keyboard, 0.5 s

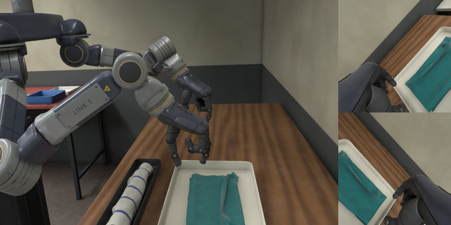R 30 294 628, 0 100 0, 99 0 11, 25, tips 15 20 124, 15 75 126, 7 44 75, -10 41 66, -22 39 59. L 73 294 916, 1 100 0, -92 0 40, 25, tips 15 -19 124, 15 -74 125, 6 -44 75, -10 -40 66, -21 -39 60. Base. Camera 1351, -2 28 96, 100 6 0

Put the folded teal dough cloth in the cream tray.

esc
